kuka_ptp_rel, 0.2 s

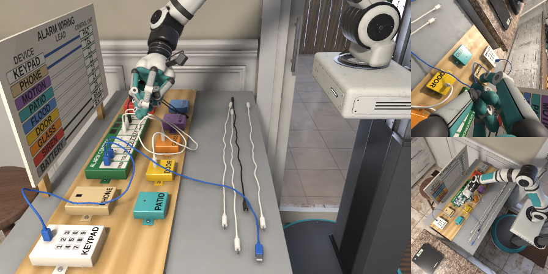R joints -5 34 102 68 52 -35, 638 235 1043, 15 74 -65, 98 -17 4, 22, tips 0 32 88, 13 -5 146, -4 -9 126, -9 12 146, 18 4 104. Torso joints 734. Base. Camera 459 944 1377, 4 -87 -49, -100 -4 -1

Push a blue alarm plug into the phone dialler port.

PTP_REL {A1 -2.59, A2 -3.79, A3 7.07, A4 5.81, A5 -2.90, A6 10.86}
GRIP(25.9)
